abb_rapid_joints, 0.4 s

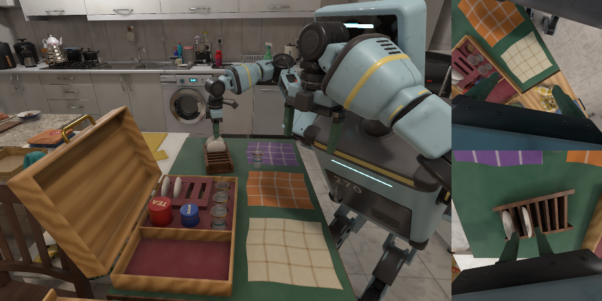R joints 75 132 -52 112 118 -77 15, 253 -607 930, 1 -1 -100, 46 89 0, 33. L joints 154 -2 -65 81 -61 115 -84, 361 -57 1137, 0 0 -100, 0 100 0, 110. Torso joints 289. Base. Camera 827 260 1386, -52 -72 -46, -81 59 -1
T_ROB_R: MoveAbsJ [75.2,132.4,-51.6,112.0,118.0,-76.8,14.5], vmax, fine, tool0;
T_ROB_R: g_MoveTo 32.9;
T_ROB_L: MoveAbsJ [154.3,-1.5,-64.8,81.3,-60.9,115.3,-83.6], vmax, fine, tool0;
T_ROB_L: g_MoveTo 110.0;
Set_torso [288.9];
Set_base [0.0,0.0,0.0];

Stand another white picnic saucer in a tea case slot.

T_ROB_R: MoveAbsJ [75.4,131.7,-54.5,113.4,116.2,-73.9,15.1], vmax, fine, tool0;
Set_base [0.0,0.2,0.0];
